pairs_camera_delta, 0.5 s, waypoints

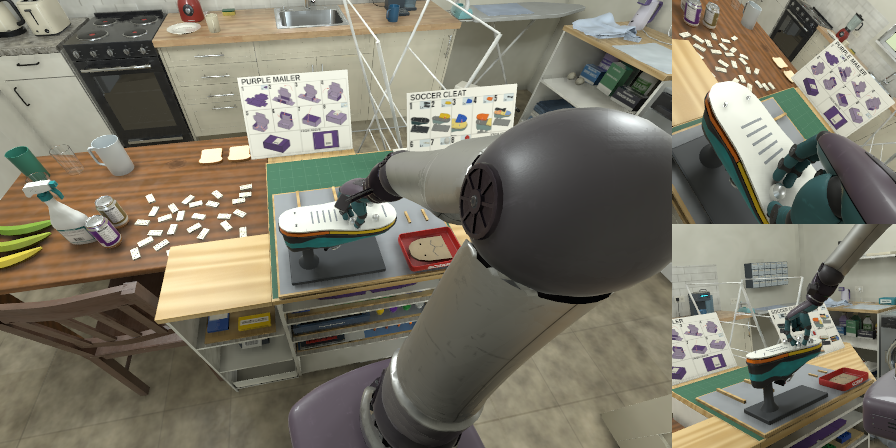R 39 -13 724, 1 66 75, -53 -63 56, 21, tips 14 29 124, 23 64 126, 7 65 125, -10 40 66, -21 39 60. Base. Camera 769, 0 -65 -76

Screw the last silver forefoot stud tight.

position x=-1 y=-2 z=+0 rotation rx=+0.3 ry=-41.3 rz=-46.5 grip=+1 thumb thumb_x=+0 thumb_y=+0 thumb_z=+0 index index_x=+0 index_y=-1 index_z=+0 middle middle_x=+0 middle_y=+0 middle_z=+0 ring ring_x=+0 ring_y=+0 ring_z=+0 little little_x=+0 little_y=+0 little_z=+0 | base forward=+0 left=+0 turn_left=+0.0
